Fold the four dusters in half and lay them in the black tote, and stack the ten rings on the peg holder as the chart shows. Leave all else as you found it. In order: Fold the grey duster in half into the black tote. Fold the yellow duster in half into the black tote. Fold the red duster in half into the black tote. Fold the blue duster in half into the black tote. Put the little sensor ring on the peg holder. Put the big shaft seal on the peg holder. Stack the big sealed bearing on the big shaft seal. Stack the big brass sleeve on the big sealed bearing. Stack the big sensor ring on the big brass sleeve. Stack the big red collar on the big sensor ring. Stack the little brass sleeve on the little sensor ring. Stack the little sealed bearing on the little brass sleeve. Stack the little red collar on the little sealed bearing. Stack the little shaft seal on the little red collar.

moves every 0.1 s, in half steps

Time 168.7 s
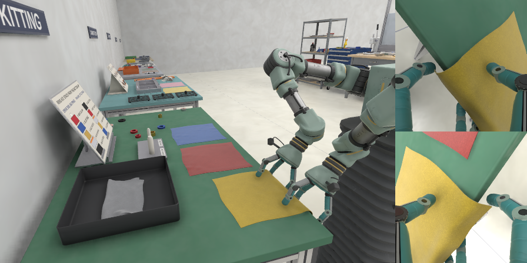C521 R558628439439578486576563518094t500445646i548528647m452528647e576529490 L569627400439578485425437482093t500555646i548473647m453472646e607528364

Lt500507500i505497500m495497500
Le501512489
hold
hold
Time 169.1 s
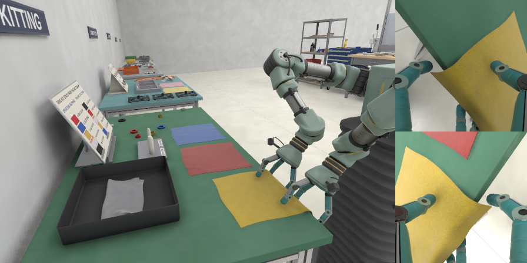C521 R558628439439578486576563518094t500445646i548528647m452528647e576529490 L569628400439578485424437482105t500561646i552470647m448470646e607529363

hold
hold
L503498500
hold
Le501510492
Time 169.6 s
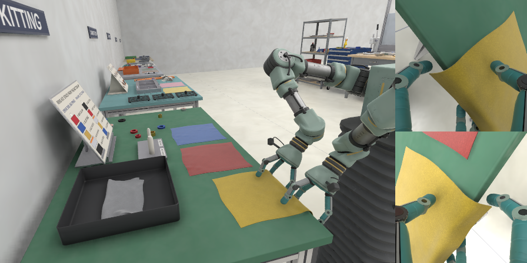C521 R558628439439578486576563518094t500445646i548528647m452528647e576529490 L569628400439578485425437482105t500561646i552470647m448470646e607529363

L506500500
hold
L506502500
L504502499
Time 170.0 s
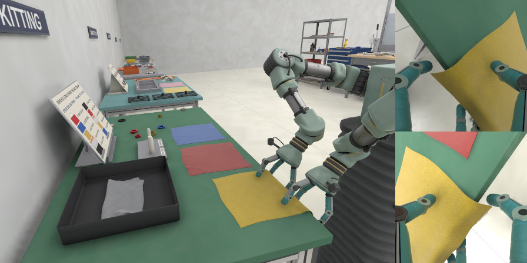C521 R558628439439578486576563518094t500445646i548528647m452528647e576529490 L570628400439578485425437482105t500561646i552470647m448470646e607530362

hold
L500500497
L496500498
L495500497
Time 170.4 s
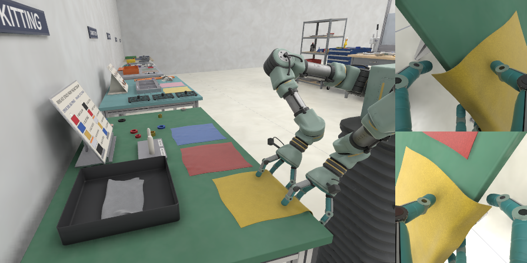C521 R558628439439578486576563518094t500445646i548528647m452528647e576529490 L569629400439578485425437482105t500561646i552470647m448470646e607531361

L493498498
hold
L497498500
hold
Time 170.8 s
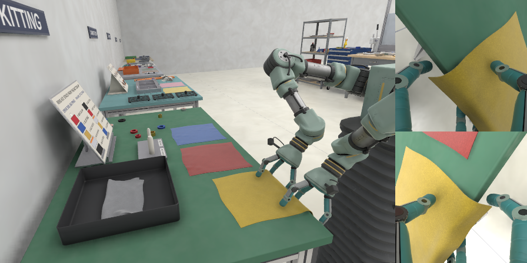C521 R558628439439578486576563518094t500445646i548528647m452528647e576529490 L568629399439578485425437482105t500561646i552470647m448470646e607531361

hold
hold
R503496500500498500500t500506500i496498500m504498500e496508511 L504494502t500491500i496502500m505503500
R504494502e496510514 L507490502
R504492502t500505500i496498500m504498500e494512521 L508488503i496502500m505503500
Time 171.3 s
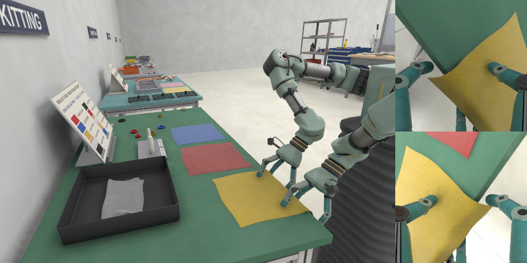C521 R558627439439578486576563518087t500450646i545526647m455526647e576530492 L568628399439578485425437482096t500554646i550471647m451472646e607531361

R504492502t500505500i496497500m504498500e496512517 L508490503t500499500i496503500m505503500
R506492500t500505500i496497500m504497500 L507492502i496503500m505503500
R506492500t500505500i496497500m504497500 L506492500i496503500m505503500
R506490500t500505500i496498500m504497500 L504492499t500497500i495502500m505503500
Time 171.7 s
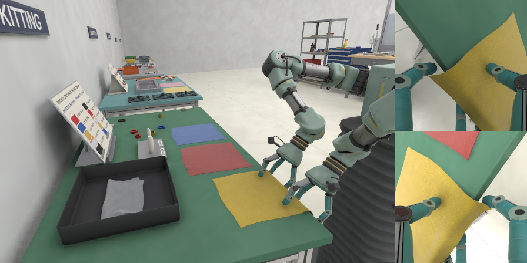C521 R559626439439578486576563518076t500456646i541523647m459524647e575531494 L569627400439578485425437482088t500553646i545474647m457475646e607530361

R507490502t500505500i496498500m504498500 L506492500t500495500i495502500m504503500
R508492503t500505500i495498500m505498500 L504492502t500495500i496502500m504503500
R508492503t500505500i495498500m505498500 L505492503t500495500i496503500m504503500
R507492502t500505500i495497500m505497500 L507492502t500495500i496503500m504502500
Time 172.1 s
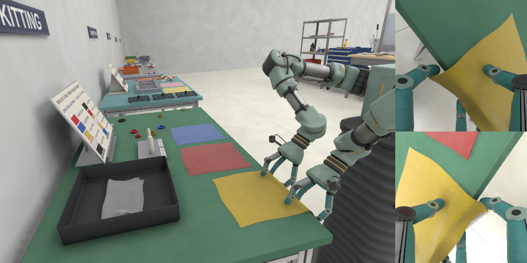C521 R560625440439578485576563518065t500462647i536521647m464521647e576530494 L570626400439578485425437482076t500548646i540477647m462478646e608529361

R508490501t500505500i496497500m505497500 L507490502t500495500i496503500m504502500
R508490501t500505500i495497500m505497500 L507490502t500495500i496502500m504502500
R508490501t500505500i495497500m505497500 L507490502t500496500i495502500m504502500
R507492502t500505500i495497500m505497500 L508492501t500496500i495502500m504502500
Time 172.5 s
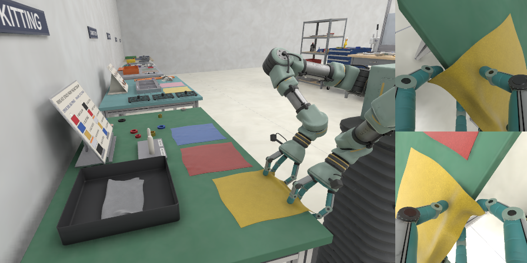C521 R561624440439578485576563518052t500468647i530518647m470518647e576529494 L571625400439578485425437482065t500541646i536480647m466480646e608528361

R508492503t500505500i495497500m505497500 L508492501t500496500i496502500m504502500
R508492503t500505500i495497500m505497500 L508492501t500496500i496503500m504502500
R507490502t500505500i495497500m505497500 L508492503t500496500i496503500m504502500
R508490501t500505500i495497500m505497500 L508490503t500496500i496503500m504502500
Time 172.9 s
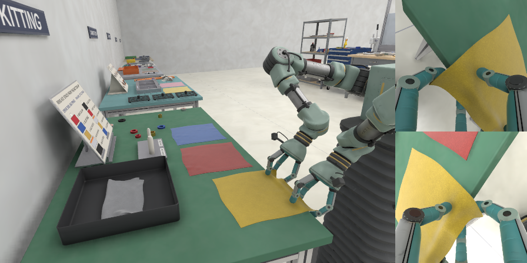C521 R562623440439578485576563518038t500475646i524514647m476514647e576528494 L572624400439578485425437482055t500537646i531483647m471483646e608527361

R508490501t500505500i495497500m505497500 L508490503t500496500i495502500m504502500
R507492502t500505500i495497500m505497500 L508490501t500496500i495502500m503502500
R504492502t500505500i495497500m505497500 L508492501t500496500i495502500m503502500
R504492502t500505500i495497499m505497499 L507492502t500496500i496503500m503502500
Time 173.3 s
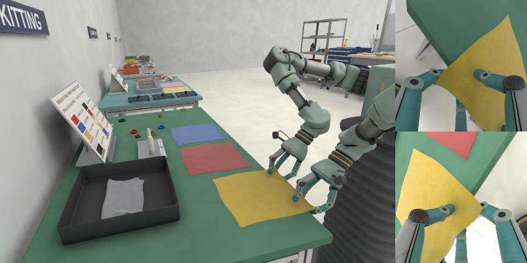C521 R563621440439578485576563518025t500481646i519511647m481511647e576527494 L573622401439578485425437482044t500531646i525485647m475485646e609526361

R503492500t500505500i495497499m505497499 L507492502t500496500i496503500m503502500
R503492500t500505500i495497500m505497500 L504492502t500496500i496503500m503502500
R503492500t500505500 L504492502t500496500i495503500m503502500
R503492500t500505500i496498500m504497500 L503492500t500496501i495503500m503502501
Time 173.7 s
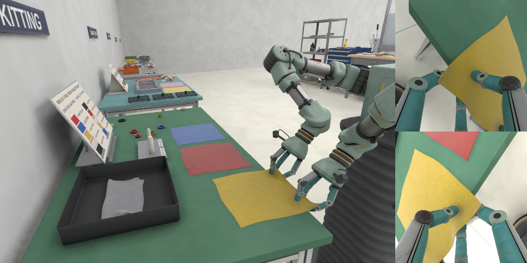C521 R563620440439578485576563518013t500487647i513508647m487508647e577526494 L574621401439578485425437482034t500526646i520488647m478487646e609525361

R503492500t500505500i495497500m505497500 L503492500t500496501i495503500m504502501
Rt500505500m505497500 L503492500t500495500i495503500m504502500
R504496502t500505500i495497500m505497500 L504492502t500494500i495503500m505503500
R504500502t500506500i495497500m506496500 L504492502t500494500i495503500m505503500
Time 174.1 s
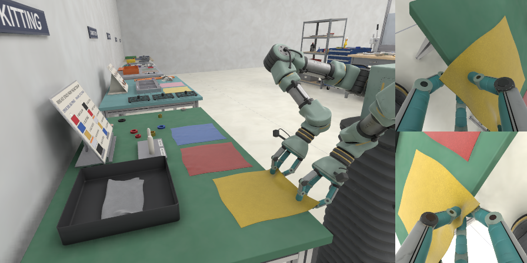C521 R563620440439578485576563518004t500492648i509506647m491506648e577525494 L574620401439578485425437482022t500520647i514492647m482490647e609524361

R504500502t500507499i495496499m506496499 Lt500495500i495503500m505503500
R504500502t500502498i493496499m508494498 L503496500t500494500i495503500m505503500
Ri493495498m504496497 L506498500t500494500i495503500m505503500
Rt500509496i493495496m509494495 Lt500494500i495503500m505503500
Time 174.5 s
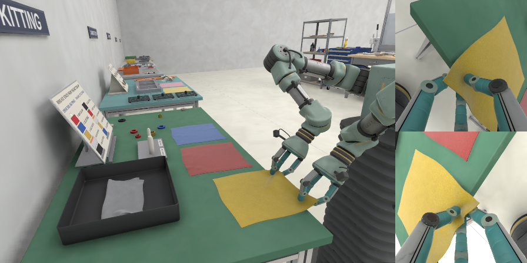C521 R564620441439578485576563518002t500490649i506504649m492505649e577526494 L574620401439578485425437482008t500513647i509495647m488493647e609524361

R503498500t500517493i486491490m516490489 Lt500494499i494503499m506503499
Rt500522489i480487484m523486484 L504500502t500494499i494503499m506503499
Rt500522487i478485482m525484481 Lt500494499i494504498m505503499
R503498500 Lt500498499i497502498m505504499
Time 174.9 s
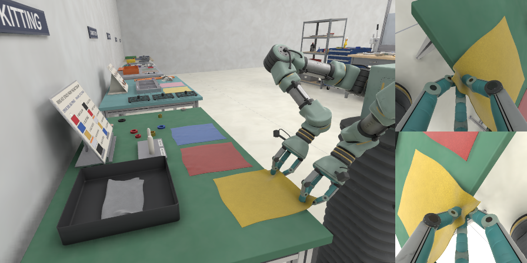C521 R564620441439578485576563518000t500493648i505506648m493506649e577526494 L575620401439578485425437482002t500510648i506495649m493495648e609524361

Lm506504499
Lm506504499
Lt500494497i494505496m506504496
Lt500487494i486509492m513508491
